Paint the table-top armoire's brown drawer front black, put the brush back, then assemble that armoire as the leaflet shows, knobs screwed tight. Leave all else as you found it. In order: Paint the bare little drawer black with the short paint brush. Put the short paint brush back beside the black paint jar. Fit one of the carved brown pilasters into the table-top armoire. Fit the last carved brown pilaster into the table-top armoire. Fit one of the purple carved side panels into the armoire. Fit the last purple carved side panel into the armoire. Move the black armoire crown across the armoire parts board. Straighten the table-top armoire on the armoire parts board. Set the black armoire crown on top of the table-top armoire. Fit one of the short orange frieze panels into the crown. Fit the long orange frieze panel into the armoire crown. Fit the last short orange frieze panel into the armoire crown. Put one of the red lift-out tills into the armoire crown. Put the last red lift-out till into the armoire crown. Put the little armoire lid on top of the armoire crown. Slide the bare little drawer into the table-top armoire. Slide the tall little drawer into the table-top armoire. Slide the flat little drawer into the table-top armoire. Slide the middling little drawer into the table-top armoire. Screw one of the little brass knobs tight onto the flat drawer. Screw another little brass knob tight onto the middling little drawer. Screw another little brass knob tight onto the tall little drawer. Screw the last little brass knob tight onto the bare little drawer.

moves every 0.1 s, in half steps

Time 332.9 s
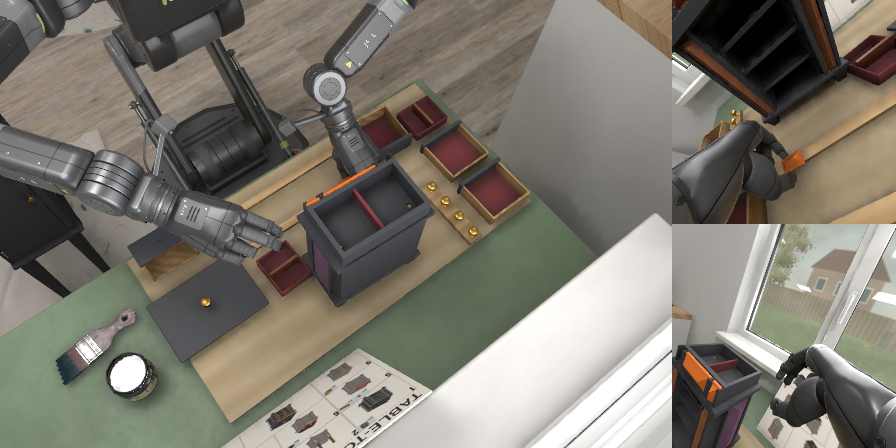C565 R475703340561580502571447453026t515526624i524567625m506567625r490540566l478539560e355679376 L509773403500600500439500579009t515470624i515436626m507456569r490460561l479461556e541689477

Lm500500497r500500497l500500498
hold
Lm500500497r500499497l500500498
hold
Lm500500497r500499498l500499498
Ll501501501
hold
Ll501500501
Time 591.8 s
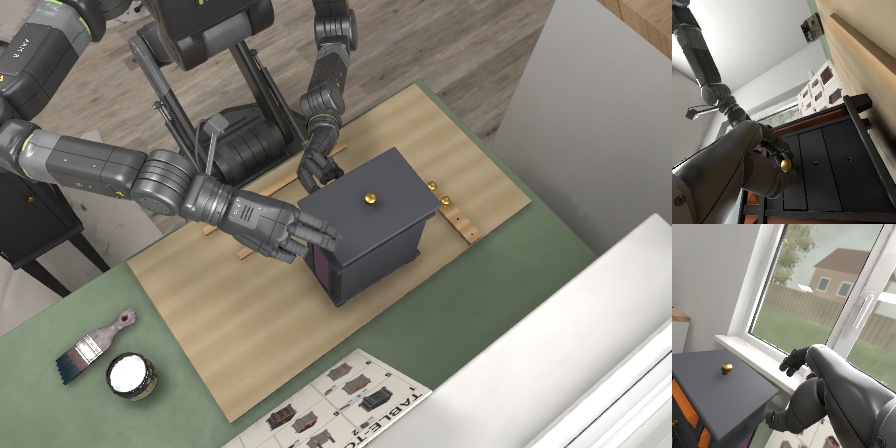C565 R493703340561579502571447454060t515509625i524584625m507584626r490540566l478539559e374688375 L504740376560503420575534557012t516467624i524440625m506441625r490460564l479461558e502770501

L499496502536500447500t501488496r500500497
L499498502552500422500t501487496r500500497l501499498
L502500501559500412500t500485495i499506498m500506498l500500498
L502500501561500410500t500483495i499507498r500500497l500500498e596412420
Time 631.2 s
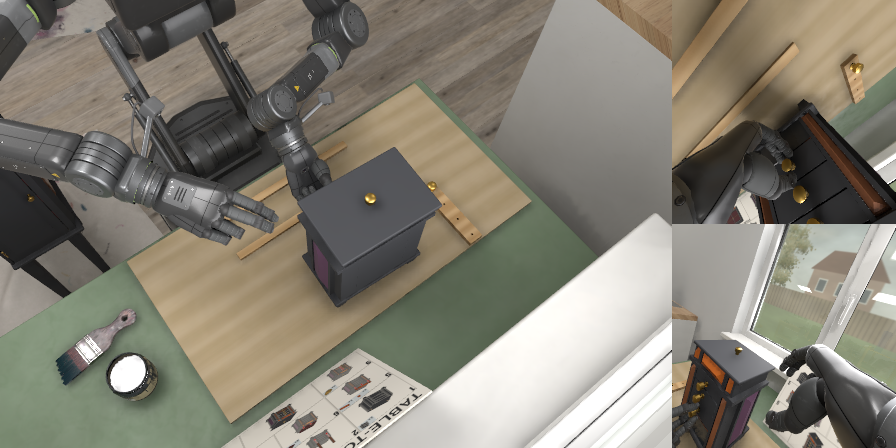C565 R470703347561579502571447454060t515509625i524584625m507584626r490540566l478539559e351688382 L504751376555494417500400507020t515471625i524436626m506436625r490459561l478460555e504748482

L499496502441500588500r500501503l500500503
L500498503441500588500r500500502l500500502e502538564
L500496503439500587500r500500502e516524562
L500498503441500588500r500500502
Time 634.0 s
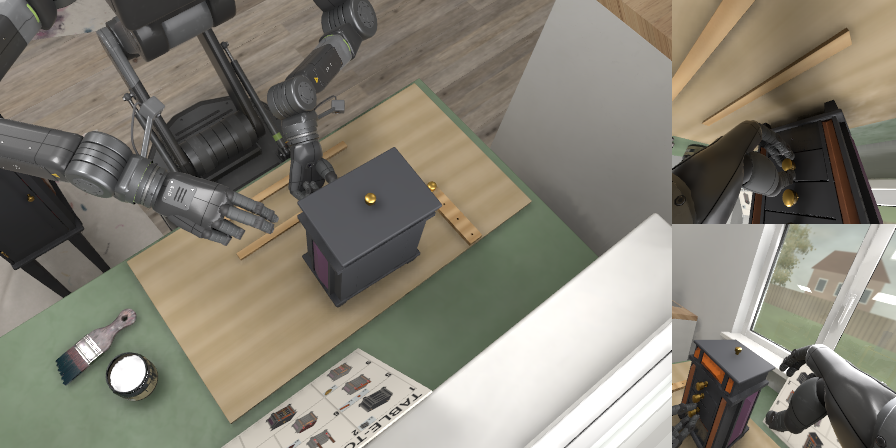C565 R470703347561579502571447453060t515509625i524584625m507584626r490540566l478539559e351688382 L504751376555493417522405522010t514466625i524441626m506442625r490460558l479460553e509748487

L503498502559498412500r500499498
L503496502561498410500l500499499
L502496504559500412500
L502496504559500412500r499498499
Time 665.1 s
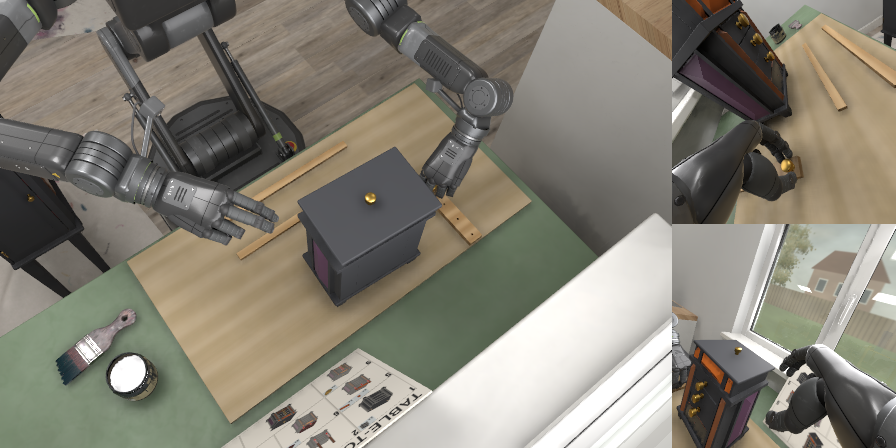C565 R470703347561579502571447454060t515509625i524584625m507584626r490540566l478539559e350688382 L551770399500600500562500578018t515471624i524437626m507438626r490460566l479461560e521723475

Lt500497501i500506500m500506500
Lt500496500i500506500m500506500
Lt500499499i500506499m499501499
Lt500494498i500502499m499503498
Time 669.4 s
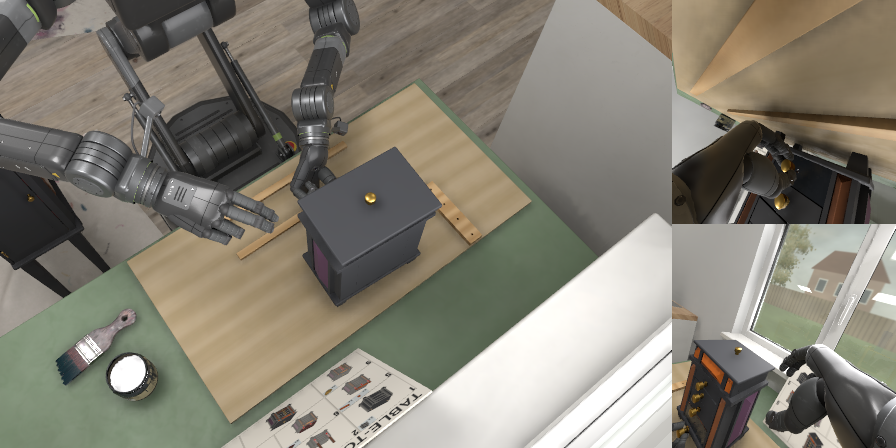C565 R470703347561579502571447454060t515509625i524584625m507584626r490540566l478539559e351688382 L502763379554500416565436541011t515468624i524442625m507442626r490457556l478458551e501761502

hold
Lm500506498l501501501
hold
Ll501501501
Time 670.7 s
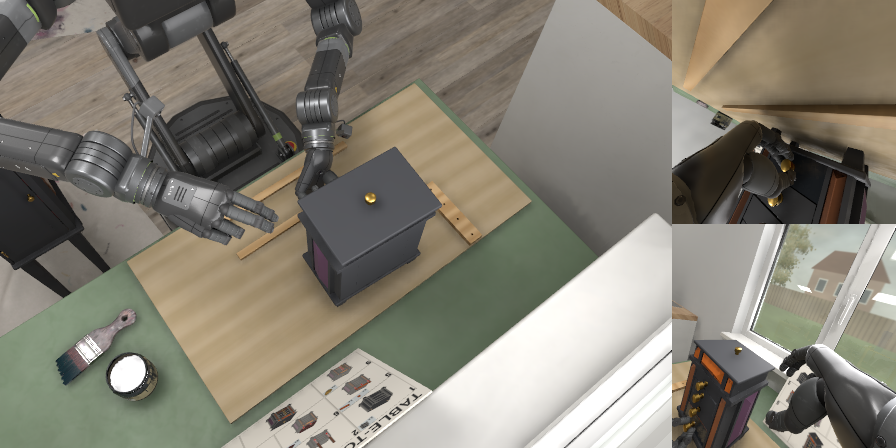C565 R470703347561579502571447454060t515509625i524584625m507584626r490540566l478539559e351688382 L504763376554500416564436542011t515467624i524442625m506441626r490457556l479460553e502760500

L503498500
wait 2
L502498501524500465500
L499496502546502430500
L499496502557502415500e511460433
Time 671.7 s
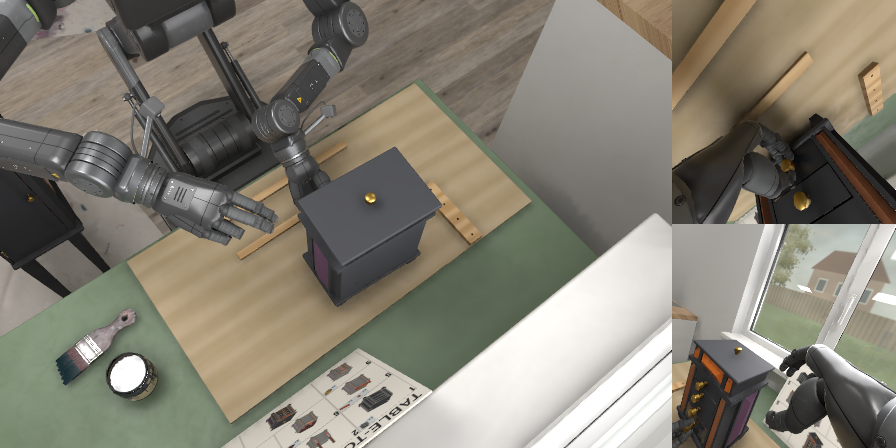C565 R470703347561579502571447453060t515509625i524584625m507584626r490540566l478539559e351688382 L504763376554500416487401492011t515468624i524442625m506441626r490457556l479460553e504748482

hold
hold
L502496504500500500500
hold
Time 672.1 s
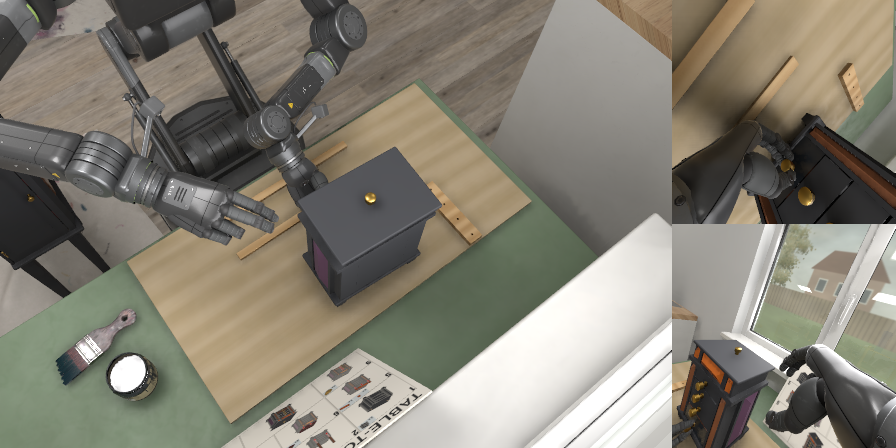C565 R470703347561579502571447454060t515509625i524584625m507584626r490540566l478539559e351688382 L504762376554500416479403486011t515468624i524442625m506441626r490457556l479460553e503747479

hold
hold
Lt500493498i499504499m500503499l500501501
L502498501495500506500t500501500i500501500m500501500l500500501
L502498501480504540500i500499500m500499500l500499500
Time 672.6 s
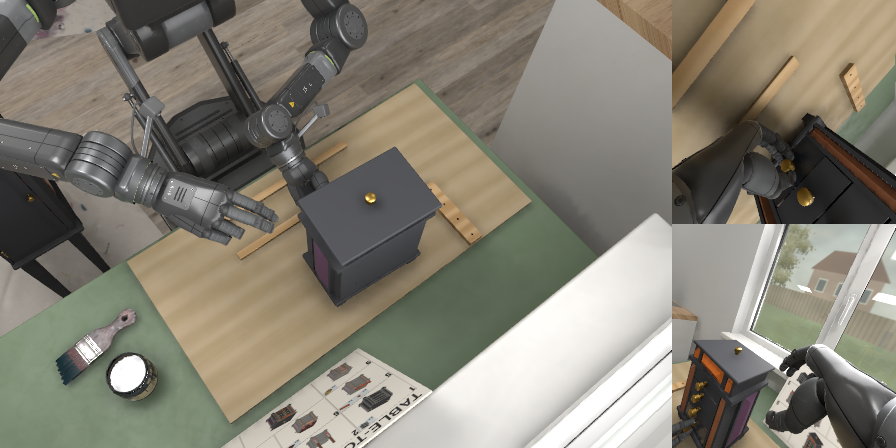C565 R470703347561579502571447454060t515509625i524584625m507584626r490540566l478539559e351688382 L504763376554501416483402488013t515469625i524442626m507441626r490457556l479461553e503747480

L500498503463510578500t500501500i500498500m500498500l500499500
L502498504451516598500t500501500i500497500m500497500e524538581
L504498505447518600500t500502500i500497500m500497500
L504498505448518591500t501503500
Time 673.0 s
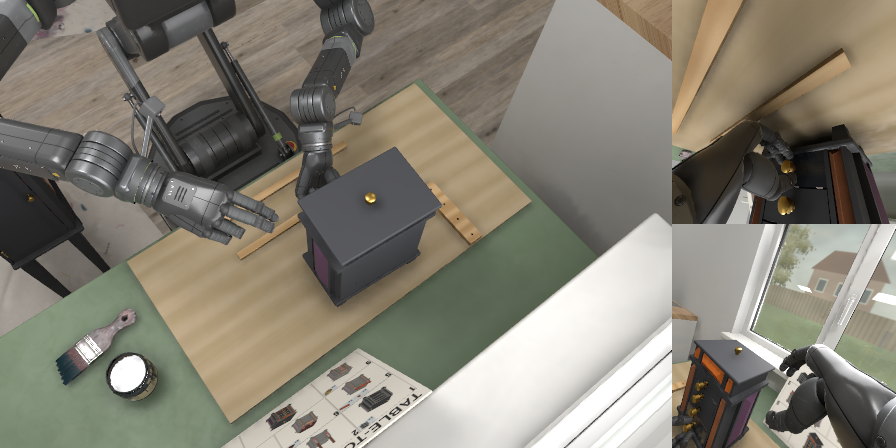C565 R470703347561579502571447454060t515509625i524584625m507584626r490540566l478539559e351688382 L504763376542505409549415518018t514471625i524438626m507438626r490457556l478460553e508753494

L501498506449518584500
L504498505458512561500t500499500i500498500m500498500r500501502l500500502
L506496505478504529500t500498500m500499499r500502506l500500503
Lr500501505l500500503
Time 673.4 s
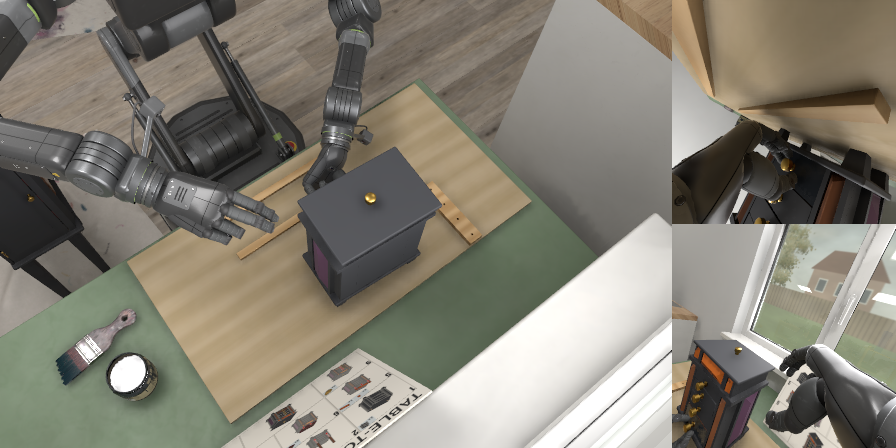C565 R470703347561579502571447454060t515509625i524584625m507584626r490540566l478539559e351688382 L505762377536498407576442530020t515471625i524436626m507436626r490459559l478460555e512755504

Lr500501503l500500503
Lr500502504
Lt500496500i500504500m500503500r500501505l501501503
Lt500494500i500506500m500505500
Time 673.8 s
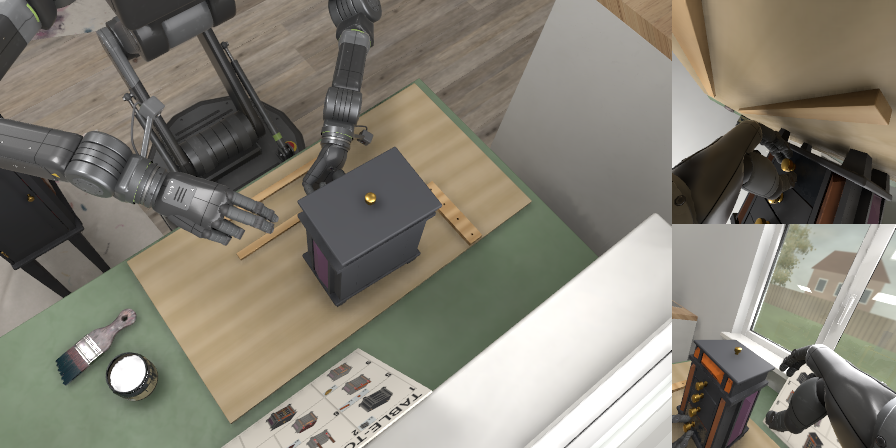C565 R470703347561579502571447453060t515509625i524584625m507584626r490540566l478539559e351688382 L505762377535498407576442530017t515469625i524438626m507437625r490460564l478461558e513755505

L500498503l501501502
Lt500499500i500502500m500501500e496504499
Lt501492497i499504498m500503498
Lt501486495i498507497m499506497r500500497l500500497
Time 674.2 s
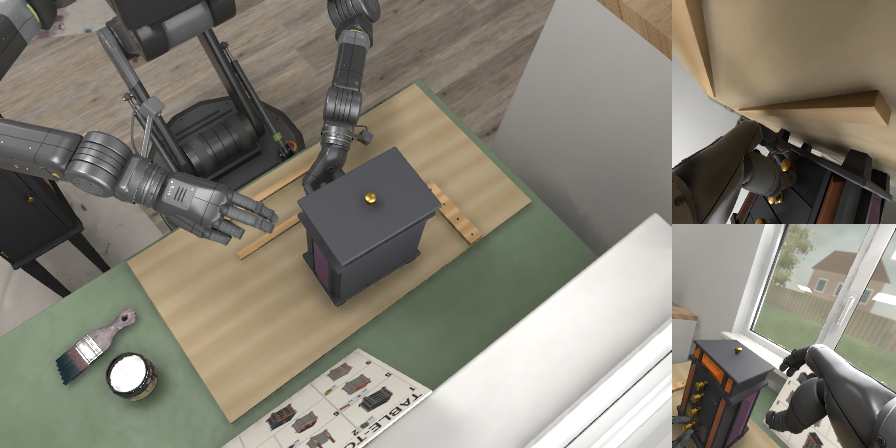C565 R470703347561579502571447453060t515509625i524584625m507584626r490540566l478539559e351688382 L505762377535498406576442530013t515467625i524440626m507439625r490460566l479461560e512755505

L499498502506500492500t502481493i498508496m499508496l501500497
L499496502527502461500i498508497
L497496500547502428500t501488496i499506498m500505498r500500497l501499497
L499496502557500412500e504460422
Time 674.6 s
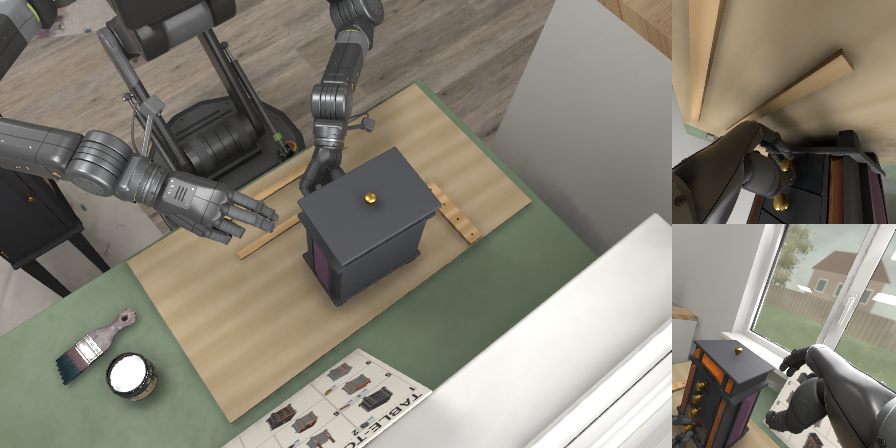C565 R470703348561579502571447454060t515509625i524584625m507584626r490540566l478539559e351688382 L504762377535506407551415514011t515467624i524441625m506440625r490460562l479461556e513752499

L499494502559498409500t501486496m500506498r500500497
L500494500562498409500t501483495i499507498r500500497l500500498
L500496500563498407500t501482494m500507497l500500498
L499498502560498408500r500499497l500500498
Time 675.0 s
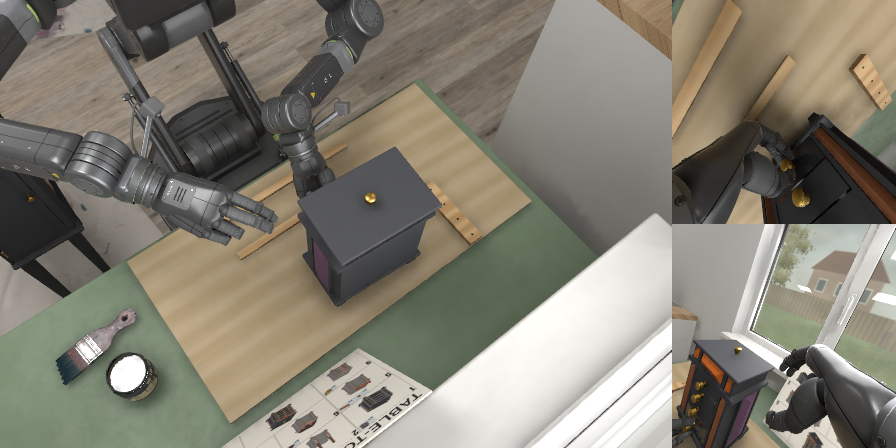C565 R470703347561579502571447453060t515509625i524584625m507584626r490540566l478539559e351688382 L504762376544518412488404474011t515466624i524441625m506440625r491460559l479460553e511741480

L497498500561498406500l500499498
L497500500563500407500
L499500502562500409500e432450424
L500500500559498409500t501483494r499499499l500499499
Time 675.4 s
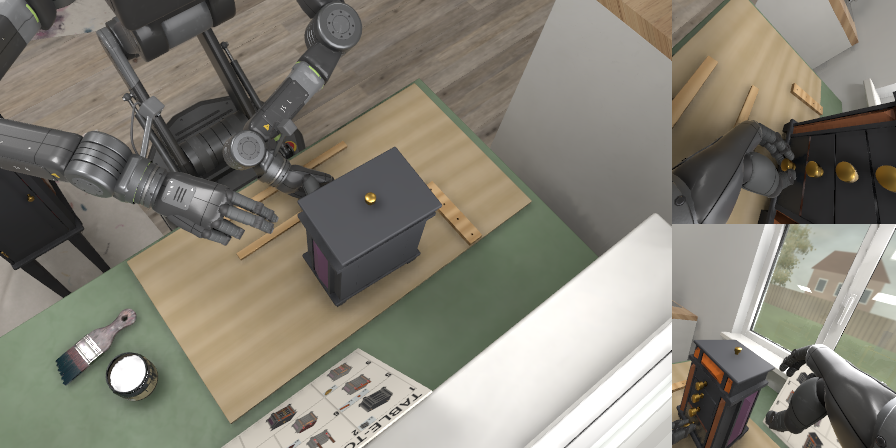C565 R470703347561579502571447454060t515509625i524584625m507584626r490540566l478539559e351688382 L504762376557520421436451441011t515466624i524441625m506440625r491459557l479459551e500730464

L502500501554498416500
L500498503533498450500
L500498503513498482500r500498499
hold
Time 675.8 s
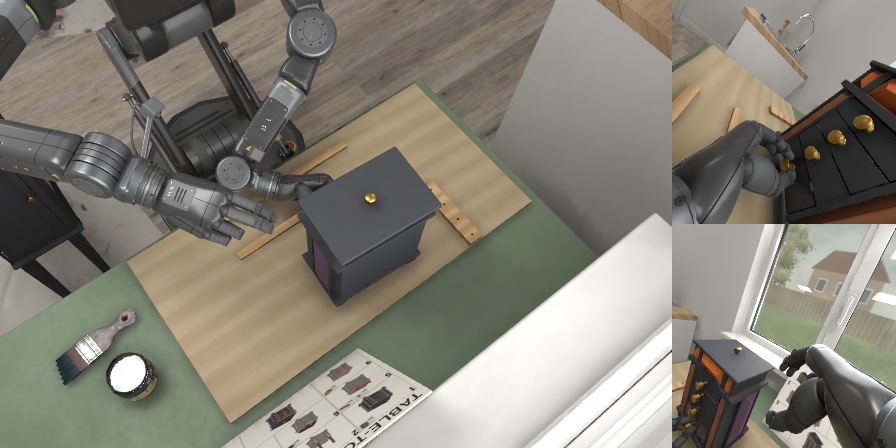C565 R470703347561579502571447453060t515509625i524584625m507584626r490540566l478539559e351688382 L504762376564516425426486434011t515466624i524441625m506440625r490457556l478458551e489728458

hold
hold
Lt500492498i499503499m500503499
L502498504495500506500t500501500i500499500m500499500
L502498504475500536500e535508517
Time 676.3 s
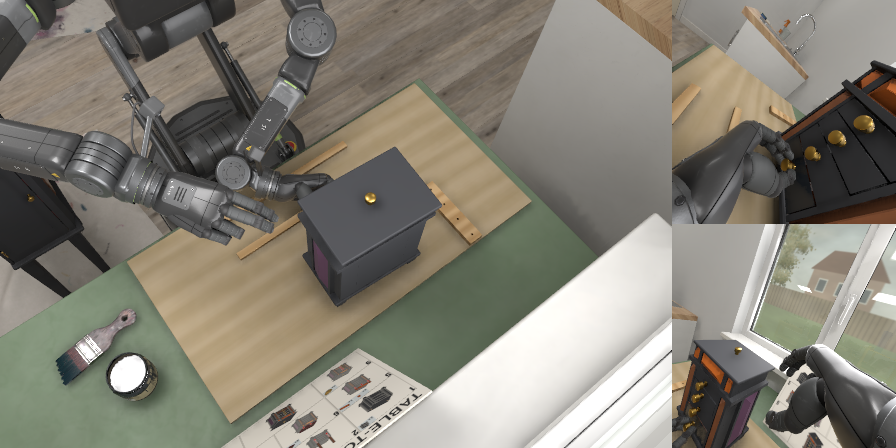C565 R470703347561579502571447454060t515509625i524584625m507584626r490540566l478539559e351688382 L504762376564517425427484434012t515467624i524441625m506439625r490457555l478458551e490728458

L504498505454500570500t500501500i500498500m500498500
L506496505443500588500t500502500i500498500m500498500e583508546
L506494505439500590500e580508556
L504496505438500591500e572524570
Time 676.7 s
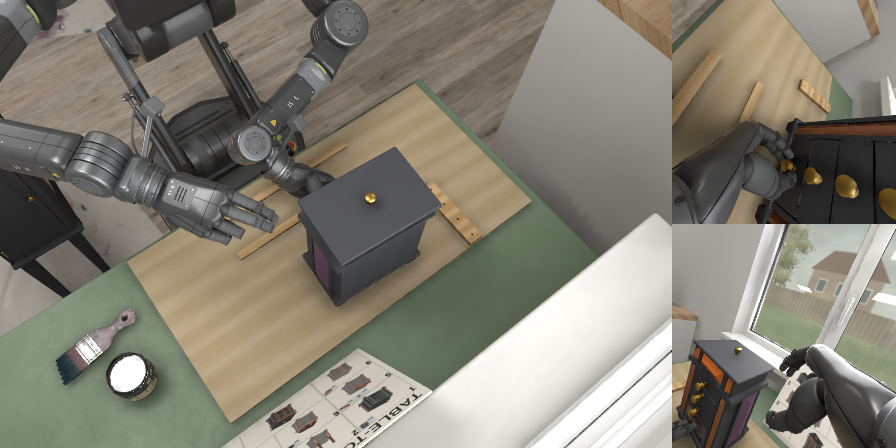C565 R470703347561579502571447454060t515509625i524584625m507584626r490540566l478539559e351688382 L505762376553521418453426451018t515470625i525438625m506437625r490457555l478458551e505730467

L501498506440500592500
L502500504440502592500i500499500r500501501l500500501
L503500502439502590500
L502502504439500590500r500500503l500501504
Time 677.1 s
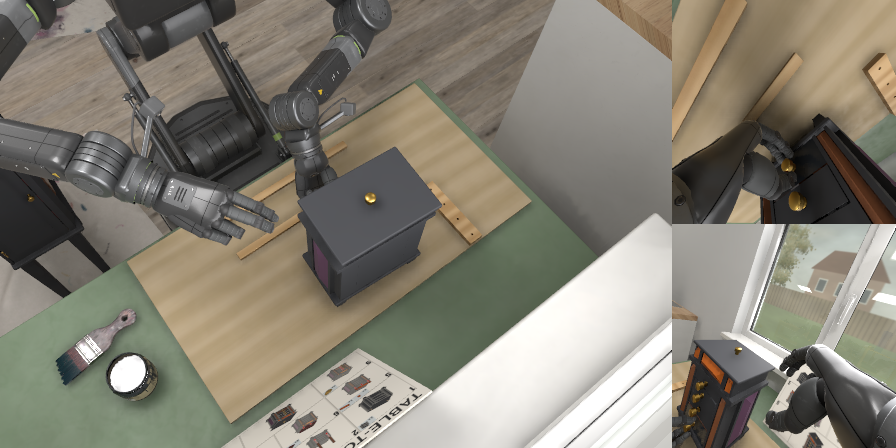C565 R470703347561579502571447454060t515509625i524584625m507584626r490540566l478539559e351688382 L505762376541515410514402490018t515470624i525437625m506436625r490458556l478458551e516740485

L499502504438500591500r500500503l501502503e507562596
L499502504438502591500i499499500r500501504l500500503
L500502503443502585500r500501502l500500502
L505500504462500554500r500500502l500500502
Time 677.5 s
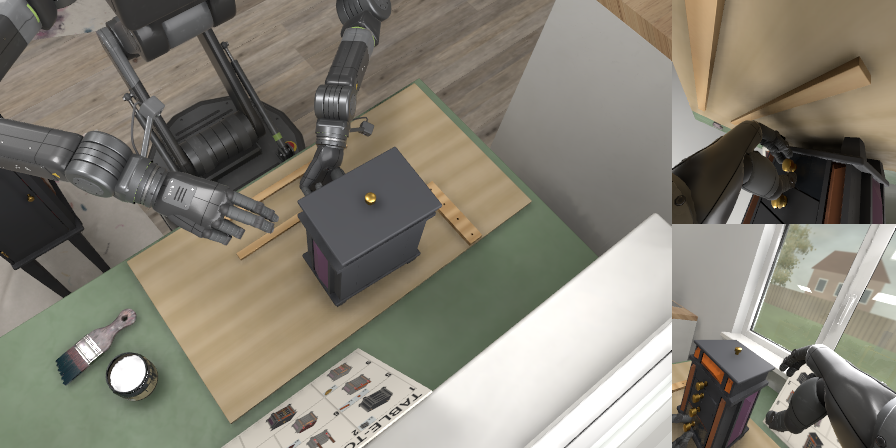C565 R470703347561579502571447454060t515509625i524584625m507584626r490540566l478539559e351688382 L504762376535501406570434526019t515471625i524436625m506436625r490458560l478459555e517750502

L502500504483500522500r500500502l501501502
Lr500502503l501501503
L499500502r500502503
Lr500501503
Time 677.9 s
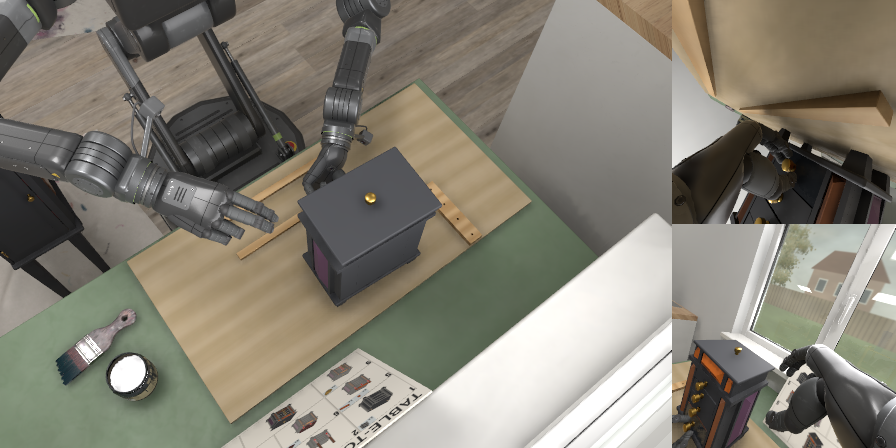C565 R470703347561579502571447453060t515509625i524584625m507584626r490540566l478539559e351688382 L505762377535498407576443530019t515470625i524436625m506436625r490460563l479460558e517751504

Lt500494500i500505500m500505500r500500503l500500502
hold
Li500505500m500505500
Lt500498499i500501499m500501499
Lt501491497i499504498m500504498r500500499l500500499
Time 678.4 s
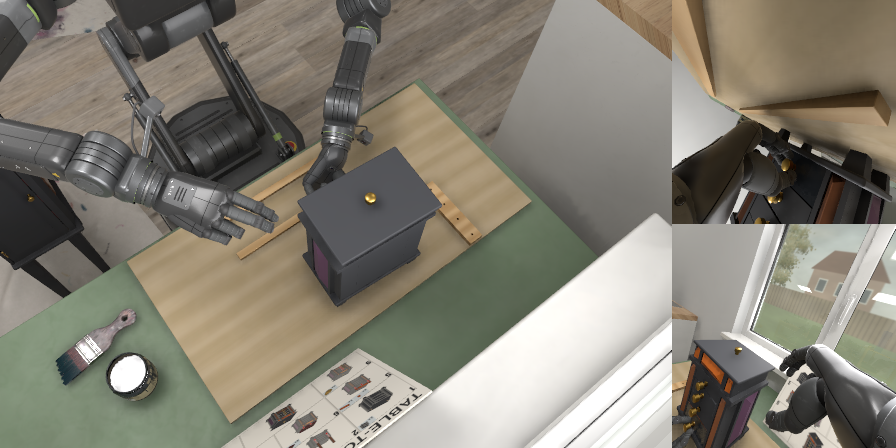C565 R470703347561579502571447454060t515509625i524584625m507584626r490540566l478539559e351688382 L505762377535498406576443530014t515468625i524440625m506440626r490460566l479461560e517751504

Lt501485495i499506498m500506497r500500497l500500497
Lt502481494i499508498m499508497l501500497
Lr500500497
L499498502513500480500r500500497l501499498
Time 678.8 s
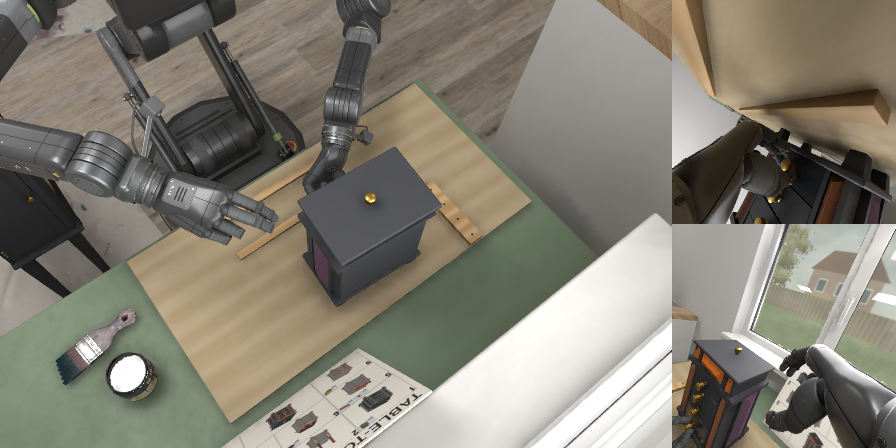C565 R470703347561579502571447454060t515509625i524584625m507584626r490540566l478539559e351688382 L505762377535498406575441530011t515466624i524441625m506440625r490460563l479460557e517751504

L497498500537500445500i498508497m500508496l501500498e497484460
L497496500553500420500r500500497l500500498
L499494502559500409500r500500497l500500498
L500494500560500408500
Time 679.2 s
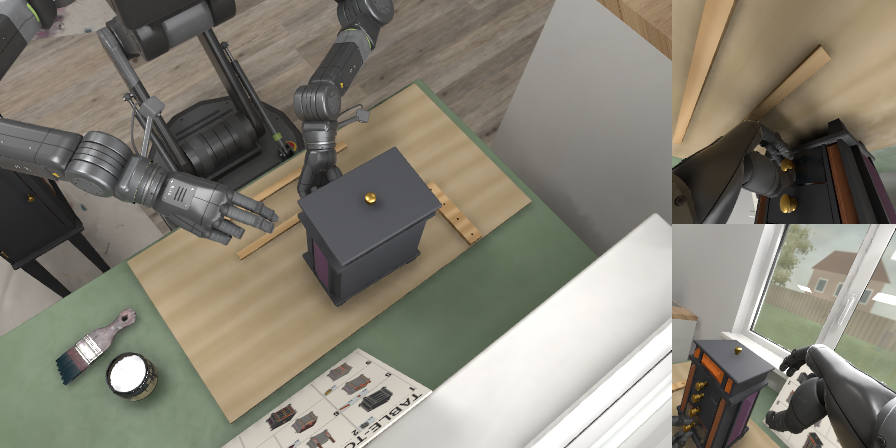C565 R470703347561579502571447453060t515509625i524584625m507584626r490540566l478539559e351688382 L504762376537511408529404501011t515467625i524441625m506441625r491460559l479460554e518745492

L500496500562498409500m500507497r500499497l500499498e476444399
L499496502562498409500
L499498502562498409500
L499498502562500409500i499507498r499499499l500499498
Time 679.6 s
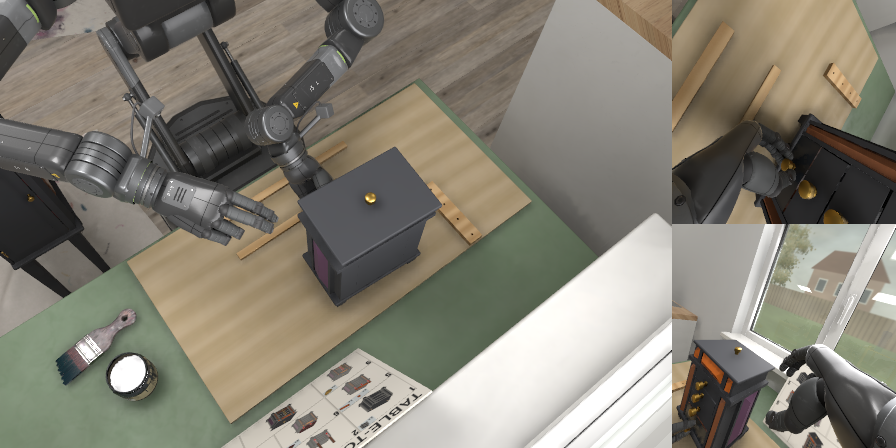C565 R470703347561579502571447453060t515509625i524584625m507584626r490540566l478539559e351688382 L504762376549520415466415460011t515467625i524441625m506441625r491459557l479459552e511733473

L497498500562500409500
L497500500561498406500
L500500500560498408500t501482494r500499499e406492449
L500498500547498428500e421510472
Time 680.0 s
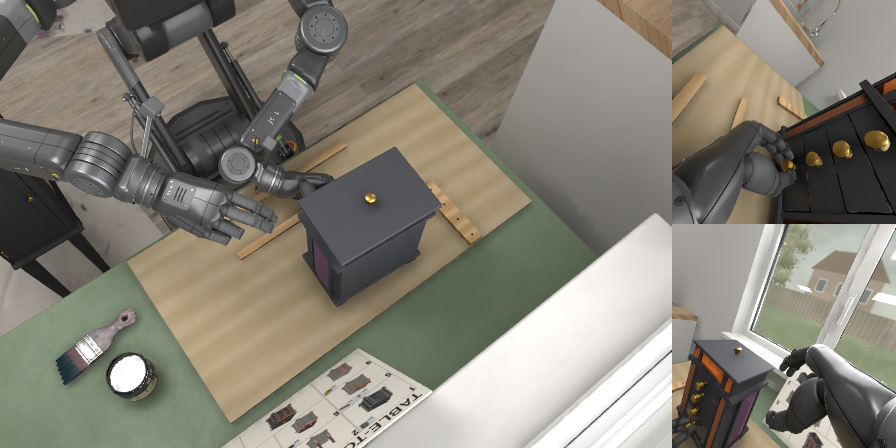C565 R470703347561579502571447453060t515509625i524584625m507584626r490540566l478539559e351688382 L504762376562518424428475436011t516466625i524441625m506441625r490458556l478458551e494727459

L500498503524498465500
hold
L502496504500500500500
hold
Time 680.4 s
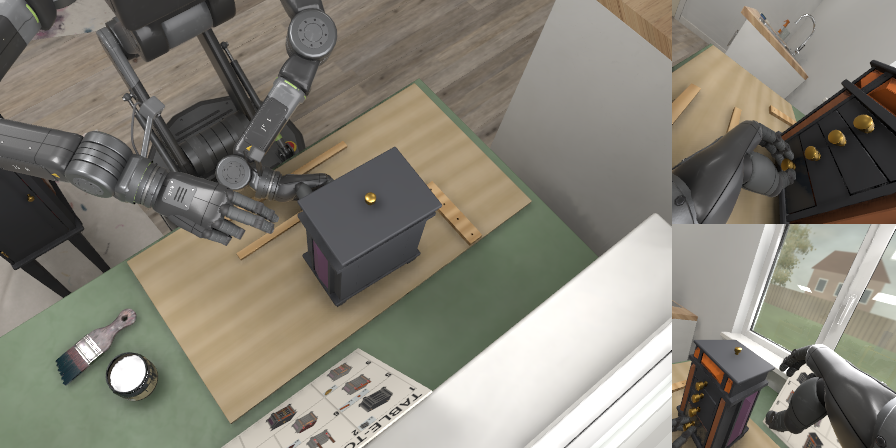C565 R470703347561579502571447454060t515509625i524584625m507584626r490540566l478539559e351688382 L504762376564517425426486434011t515466625i524441625m506441625r490458556l478458551e489729458

hold
Lt501487496i499506498m500506498r500499500
L503498502495500506500t500495499i499502499m500502499r500499500
L503498502475500536500t500501500i500499500m500499500r500501500
L504498505454500570500t500501500i500498500r500501500
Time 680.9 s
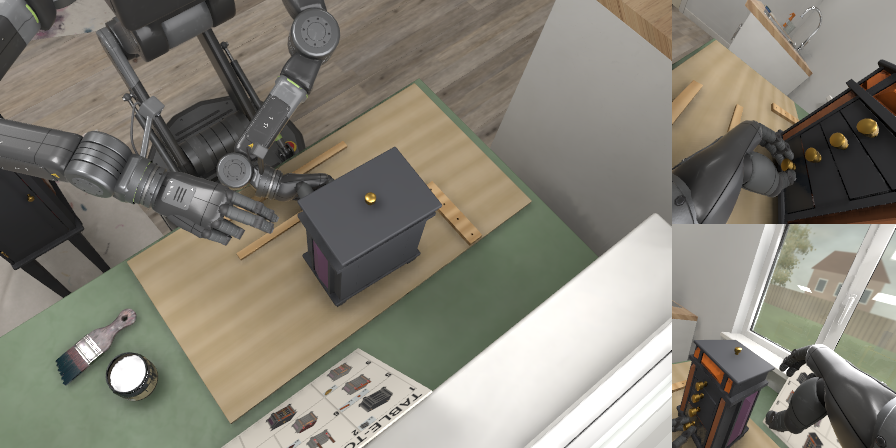C565 R470703347561579502571447454060t515509625i524584625m507584626r490540566l478539559e351688382 L504762376562518424428474435013t515468625i524440625m506440625r490457556l478458551e492729459

L505496506443500588500t500502500i500498500m500498500e582504545
L505496504440500592500t501502500i500498500m500498500e583510556
L502496504440500592500i500497500m500497500
L501500506439500594500i500498500
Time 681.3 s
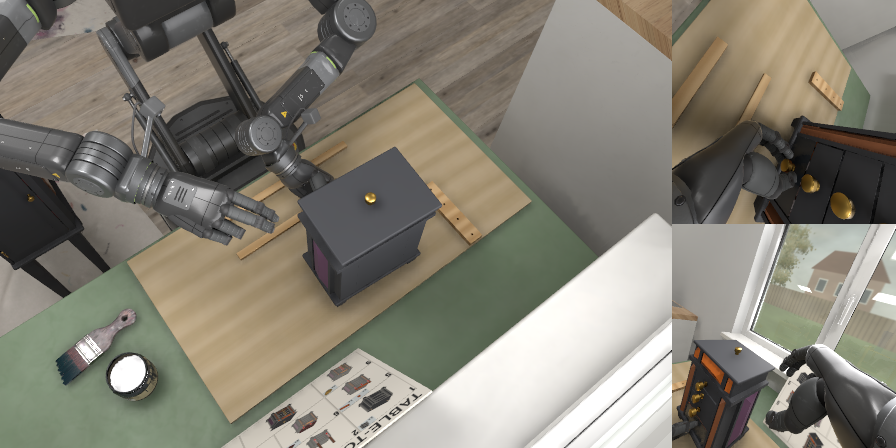C565 R470703347561579502571447454060t515509625i524584625m507584626r490540566l478539559e351688382 L505762376549521416466416459018t515471625i524438625m506437625r490458556l478458551e509732470

L502498504437500593500r500500501l500500501
L502500504437500593500r500501502
L501500506437502593500
L499502504438502591500r500501502l500500502
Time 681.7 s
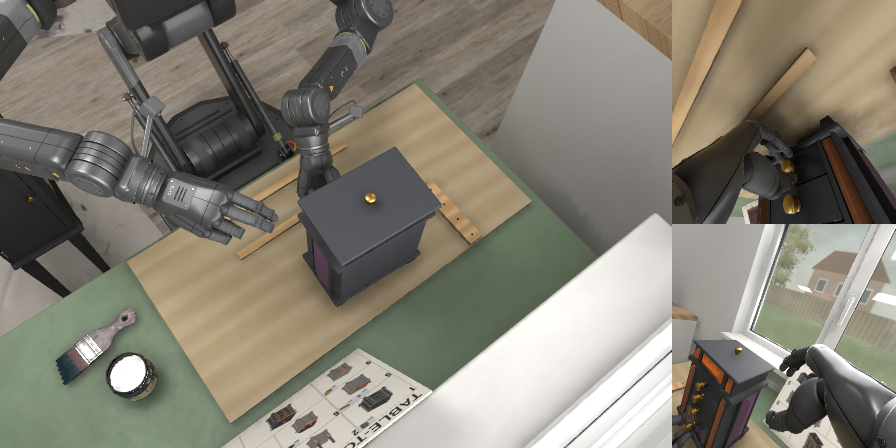C565 R470703347561579502571447454060t515509625i524584625m507584626r490540566l478539559e351688382 L505763376538512408530405500019t515471625i524436625m506436625r490459558l478458552e517743490

L499500504440502592500r500500502e495556589
L499500504442500586500r500500502
L504498505460500555500t500499499l500501501
L502498504483500522500r500500501
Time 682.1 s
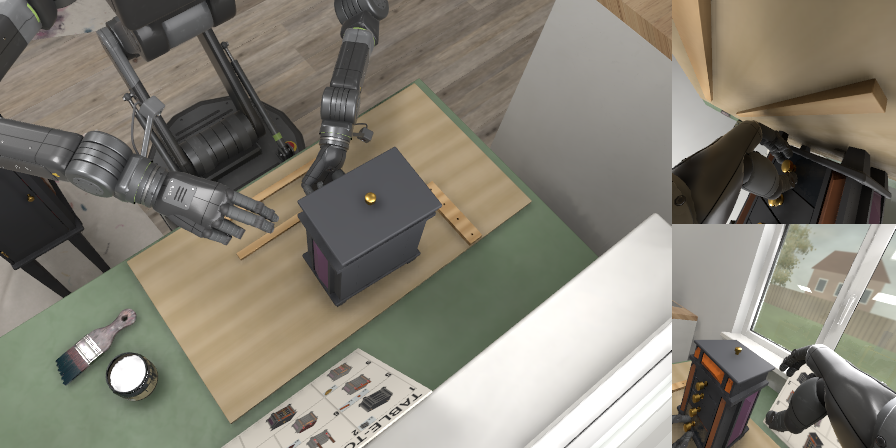C565 R470703347561579502571447454060t515509625i524584625m507584626r490540566l478539559e351688382 L505763377535499407575440529019t515471625i524436625m506436625r490459560l478459554e516752504

Lr500500502l500500501
Lr500500503l500500502
Lr500499503
L500496503t500496500i500505500m500505500r500501505l501502505
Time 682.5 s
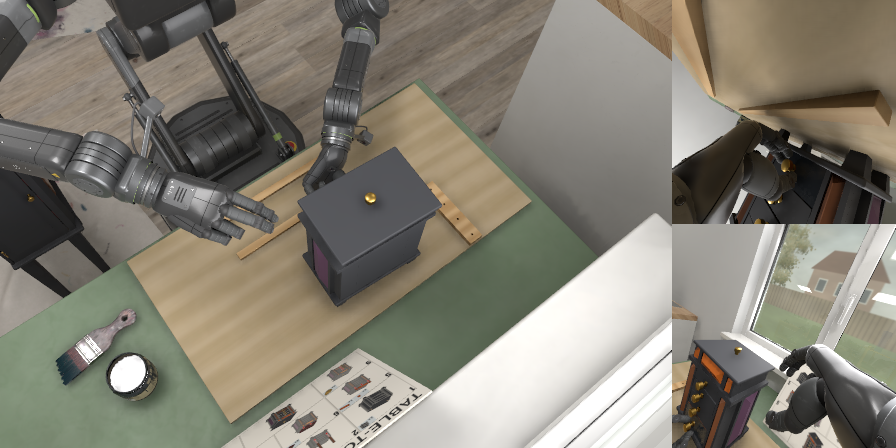C565 R470703347561579502571447453060t515509625i524584625m507584626r490540566l478539559e351688382 L505763377535498406576443530019t515470624i524436625m506436625r490459563l478459555e516752504

hold
Lm500505500
Lt499500500i499501500m500501500
Lt500494498i499503499m500503498r500499499
Lt501487496i498506498m499506497r500500497l501500497
Lt502482494i498508497m499508496
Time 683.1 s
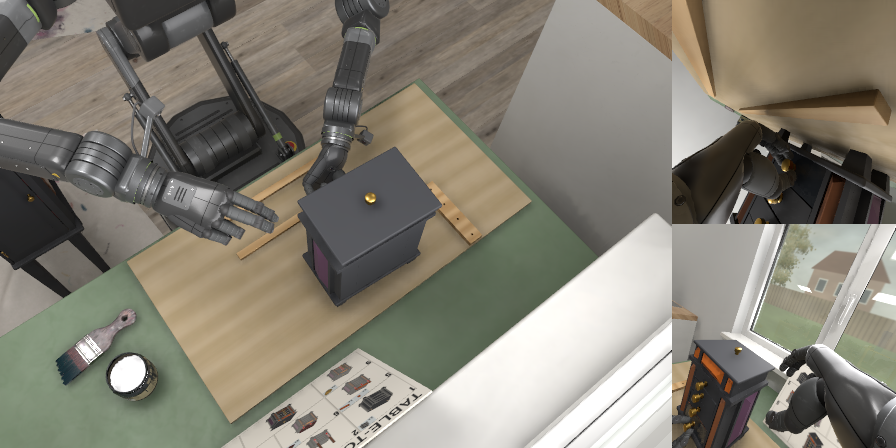C565 R470703347561579502571447454060t515509625i524584625m507584626r490540566l478539559e351688382 L505762377535498406576443530012t515468624i524440625m506440625r490460565l479461559e516752504

Lt501484495r500500497
L499498502513500480500i499509497m500508497r500500497l501500497
L497496500535502444500r500500497
L497496500553500420500r500500497
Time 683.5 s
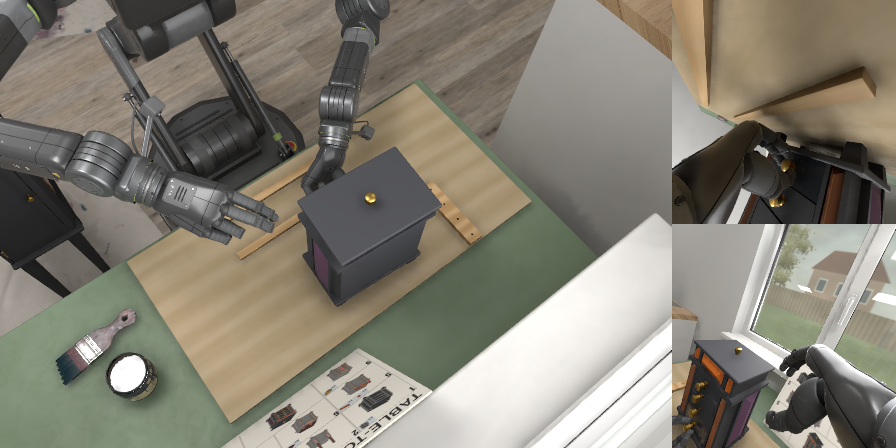C565 R470703348561579502571447454060t515509625i524584625m507584626r490540566l478539559e351688382 L504762376535502406565427522011t515467624i524441625m506441625r491460561l480461555e517750501

L500494500559498409500r500500497l500500498
L502494501560498408500
L500494500562500409500t501484495i498507498r499499497l500499498e477444402
L499496502562500409500
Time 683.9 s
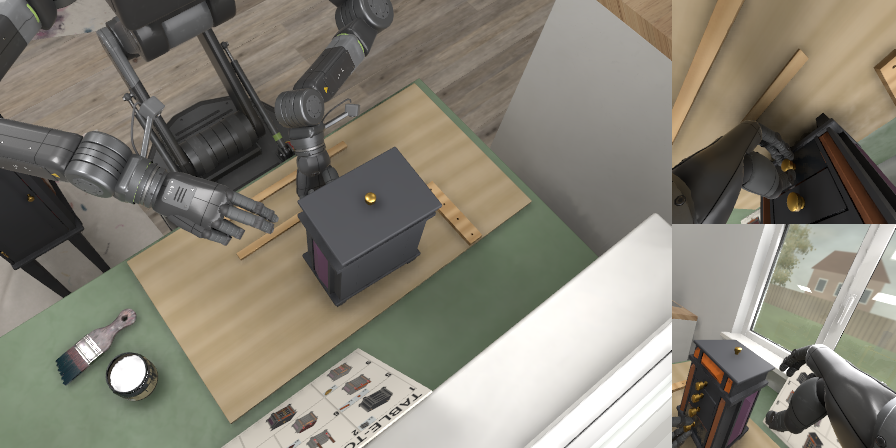C565 R470703347561579502571447453060t515509625i524584625m507584626r490540566l478539559e351688382 L504762376541516410504401485011t515467624i524441625m506441625r491460559l479461553e516739482

L497496500561498410500
L497498500560498408500r500499499l500499499
L497498500561498406500
L500500500563498407500
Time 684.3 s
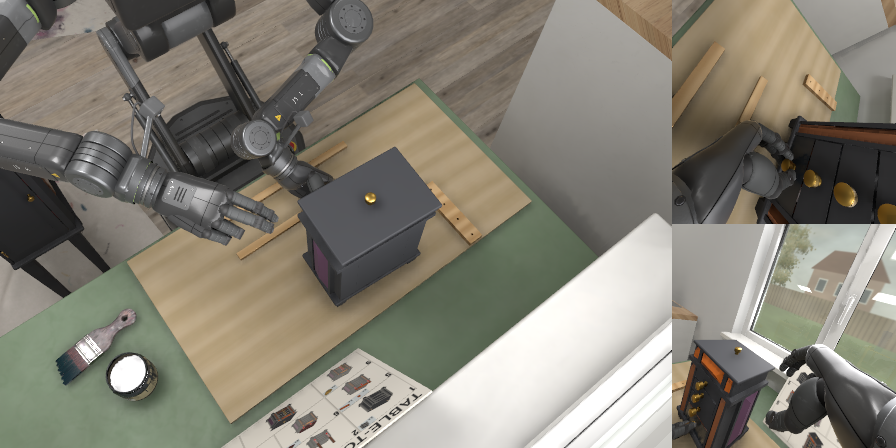C565 R470703347561579502571447453060t515509625i524584625m507584626r490540566l478539559e351688382 L504762376554520418447433448011t515467624i523441625m506441625r490459557l479459552e503729465

L500500500562498409500i499508497r500499499l500499499e409490448
L500498500546500430500e425508473
L502498501525500464500
Lr499498499
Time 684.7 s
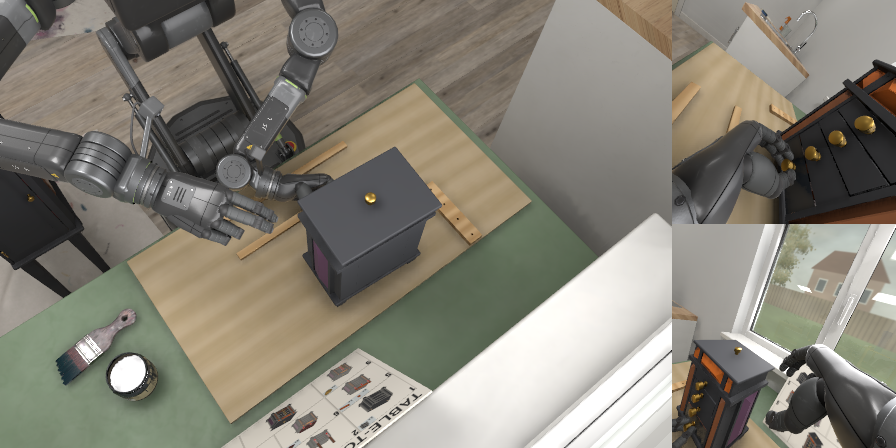C565 R470703347561579502571447454060t515509625i524584625m507584626r490540566l478539559e351688382 L504762376563517424426485435011t515467624i524441625m506441625r490458556l478458551e490729458

hold
hold
Lt501488496i499505498m500505497
L500498503495500506500t500496499i500502499m500502499r500501500
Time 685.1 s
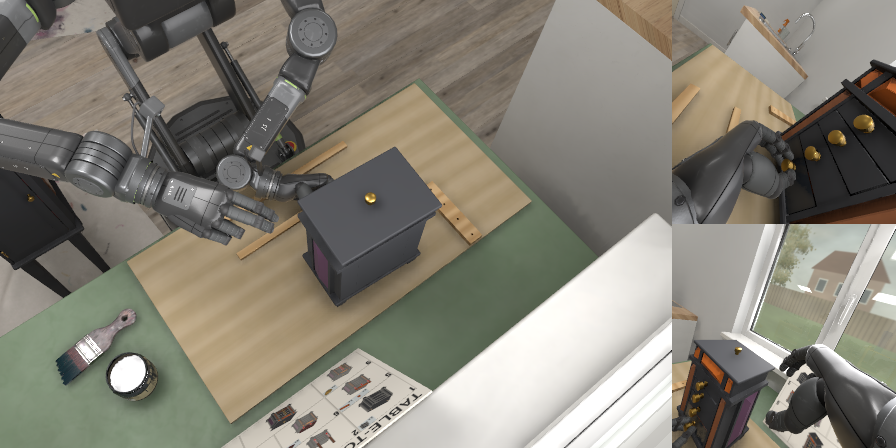C565 R470703347561579502571447454060t515509625i524584625m507584626r490540566l478539559e351688382 L504762376563517425426485434011t515467624i524441625m506441625r490457556l478458551e490729458

L502498504475500536500t500501500i500499500m500499500
L505496504454498570500t500502500i500499500m500499500
L506496505443498588500t500502500i500498500m500498500e581506542
L504496505441500591500t500502500i500498500m500498500e583512556
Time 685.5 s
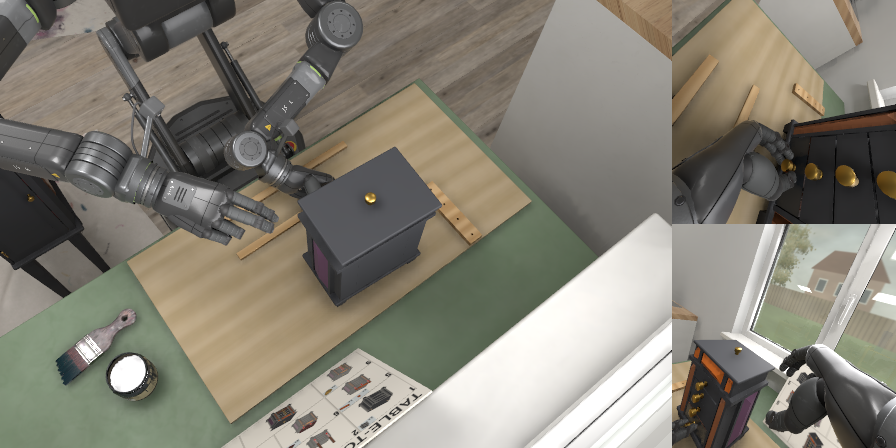C565 R470703347561579502571447454060t515509625i524584625m507584626r490540566l478539559e351688382 L505762376555521419447433447016t515470624i524439625m506439625r490458556l478458551e501730463

L504498505438500591500
L504498505438500591500
L504500505440500592500t500499500i500498500m500498500r500502502l500501503
L501500506440502592500r500502506
